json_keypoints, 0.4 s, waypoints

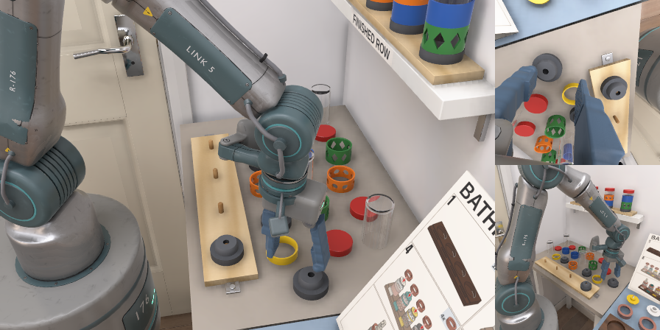R 438 -25 66, -9 8 -99, -96 25 11, 65. Camera 509 -570 639, -16 79 -59, 99 16 -5
{"arm": {"points": [448.7, -34.2, 185.5, 478.3, -35.3, 61.8, 396.9, -14.1, 71.0]}}

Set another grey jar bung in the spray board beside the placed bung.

{"arm": {"points": [475.4, -37.3, 175.1, 504.2, -44.7, 51.4, 422.9, -22.9, 60.1]}}
